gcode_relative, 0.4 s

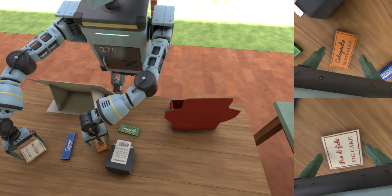R 620 -387 38, 10 15 -98, 82 -57 0, 110. L 530 -36 39, 0 -1 -100, 53 -85 1, 88. Base. Camera 841 275 867, -61 -9 -79, -14 99 0

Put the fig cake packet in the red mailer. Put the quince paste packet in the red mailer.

T1 G91 G1 X0.7 Y1.6 Z-18.3
T2 G91 G1 X0.5 Y0.2 Z-19.8
